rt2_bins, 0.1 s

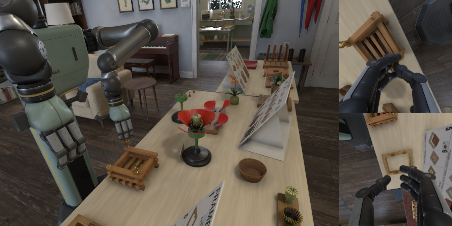R 526 -372 321, 0 0 -100, 99 -12 0, 20, tips 0 -20 145, 23 18 147, 0 18 146, -23 18 147. L 427 -50 130, 16 -12 -98, -80 57 -20, 0, tips 0 1 143, 23 3 143, 0 -7 147, -23 4 143. Base. Camera 919 -588 607, -39 79 -48, 91 41 -7

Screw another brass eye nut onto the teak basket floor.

0 128 128 128 128 128 128 214 128 128 128 128 128 128 128 128 128 128 128 128 128 128 126 128 127 129 255 128 128 128 128 128 128 128 128 128 128 128 128 128 128 128
